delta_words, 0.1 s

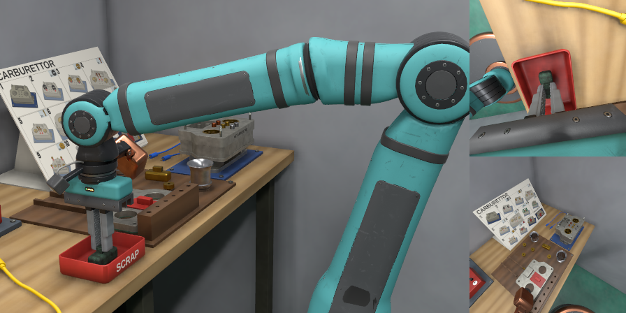R -233 505 1114, 0 100 0, -91 0 40, 11. Camera 539, 0 30 95, 100 0 0

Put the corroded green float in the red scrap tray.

R right 0 tipaway 0 open 19
